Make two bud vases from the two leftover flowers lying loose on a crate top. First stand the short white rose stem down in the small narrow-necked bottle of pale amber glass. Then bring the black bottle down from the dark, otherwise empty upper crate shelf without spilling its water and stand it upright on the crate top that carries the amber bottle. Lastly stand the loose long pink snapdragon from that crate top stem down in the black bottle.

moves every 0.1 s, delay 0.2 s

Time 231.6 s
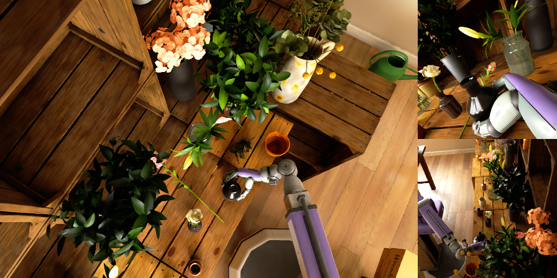C575 R521818287441542431424500565064t515507623i520586623m503586623r487585620l472581607e577794280

hold
hold
hold
R500499499t502525496i500485500m500492499r500497500
Rt501500500i501500500m500499500r500500499
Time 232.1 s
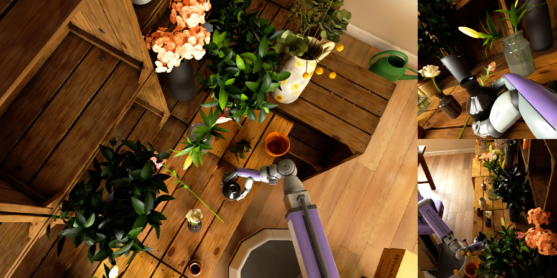C575 R521818287441543431424500565064t515507623i520586623m503586623r487585620l472581607e577794280

Rt500499500i500501500m500501500r500501500l500501500
hold
Rt500501500i499500500m500501500r500501501l500502500
Rt500500499i500500501m500501500r500501500
Rt500496500i500503500m500505500r500505500l500505499
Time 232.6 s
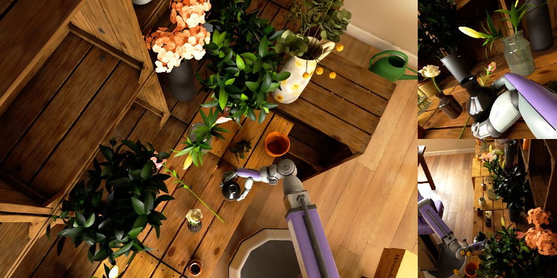C575 R521818287441543431424500565069t515505623i520589623m503588623r487586620l472581607e577794280

Rt500492499i501507499m501508500r500508500l500509497
Rt500491499i501510497m501510500r500510500l500513495
Rt500492499i501511497m501511500r500509500l501509496
R500500500t500492500i501509498m500509500r500509500l501508496
Rt500494500i500504499m500506500l500507496
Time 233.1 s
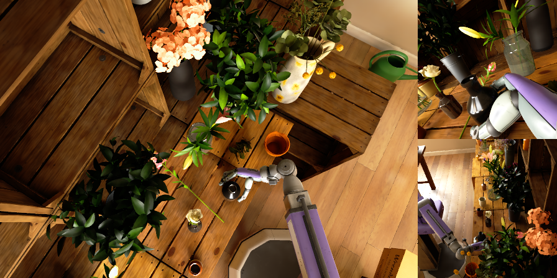C575 R521818287441543431424500565083t515498622i521596621m504596623r487594620l472591604e577794280

hold
Rr500503499l500502499
hold
hold
Rl500501500
R501499500
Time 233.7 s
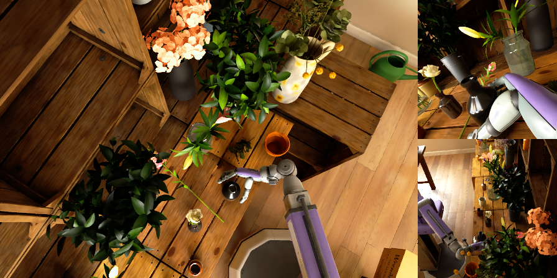C575 R521818287441543431424500565093t515490622i521603619m504605623r487605619l472600599e577794280

R501498501
R502498502
R503497503
R505496505
R508492509
R512488514
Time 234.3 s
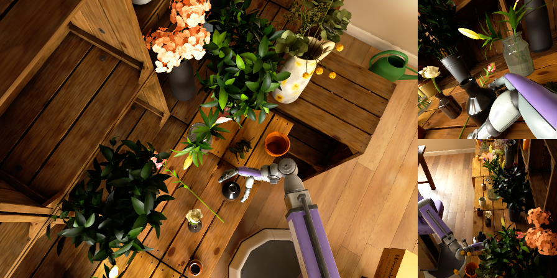C575 R522817288441543431424500565093t515490622i521603619m504605623r487605619l472601599e578794281

R516484519
R519482521
R519483521
R516485517
R510490511
